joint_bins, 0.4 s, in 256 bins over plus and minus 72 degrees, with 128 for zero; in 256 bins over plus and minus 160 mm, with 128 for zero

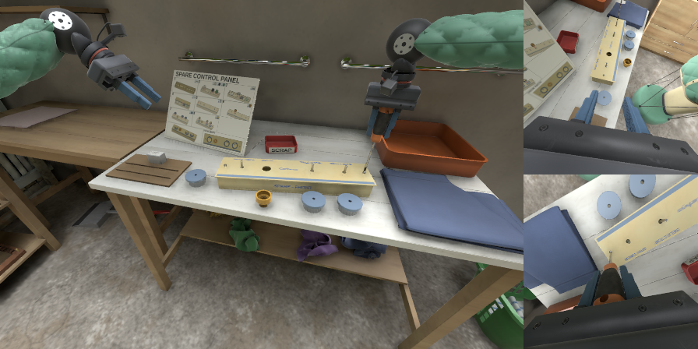R joints 128 51 -117 110 113 -86 72, 711 -271 193, 0 0 -100, 34 94 0, 33. L joints 92 70 -69 106 132 -82 -48, 687 341 271, 0 -71 -71, -100 -1 0, 44. Torso joints 443. Base. Camera 148 8 438, 81 6 -59, 8 -100 0

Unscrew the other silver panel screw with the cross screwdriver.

135 126 119 129 131 133 211 0 128 128 128 128 128 128 128 103 129 128 128 128
